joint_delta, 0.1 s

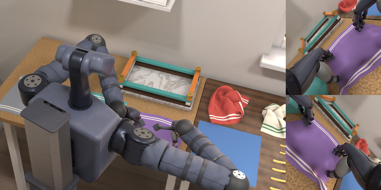R joints 70 84 -88 143 -131 51 -137, 379 -231 798, 2 0 -100, 88 47 2, 64, tips 15 7 124, 21 86 126, 4 86 125, -13 87 122, -28 89 109. L joints 95 -1 -108 129 56 -100 135, 329 -48 800, 2 1 -100, -100 -4 -2, 64, tips 15 -7 124, 21 -86 126, 4 -86 125, -12 -87 122, -27 -88 109. Torso joints 562. Base. Camera -729 -630 2144, 65 33 -69, 52 -85 8

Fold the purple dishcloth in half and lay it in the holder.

R497500499499496498501501t500501500i500501500m500500500r500500500l500500500 L498499498499498501501501t500500500i500500500m500500500r500500500l500500500 B500500500
